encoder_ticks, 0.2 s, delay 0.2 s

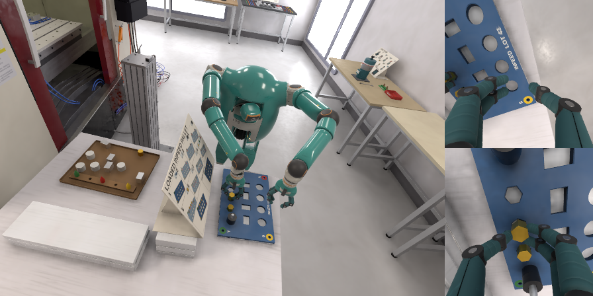R joints 104 13 -102 45 113 -70 -44, 566 32 56, 0 2 -100, -3 100 2, 18, tips 0 -18 145, 12 20 146, -12 15 146. L joints 108 50 -110 64 -61 70 100, 595 240 130, -1 -1 -100, 30 95 -1, 33, tips 0 25 145, 12 -25 147, -12 -25 147. Torso joints 472. Base. Camera 1267 -4 969, -74 -6 -67, -21 96 15
3228,2201,885,2555,3336,1254,1551,18,0,-18,145,12,20,146,-12,15,146,3278,2611,793,2774,1354,2843,3189,33,0,25,145,12,-25,147,-12,-25,147,472,0,0,2048

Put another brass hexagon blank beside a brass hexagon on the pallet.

3210,2189,886,2535,3328,1261,1542,3,0,-5,140,12,5,140,-12,10,144,3278,2611,793,2774,1354,2843,3190,33,0,24,145,12,-25,147,-12,-25,147,472,0,0,2048
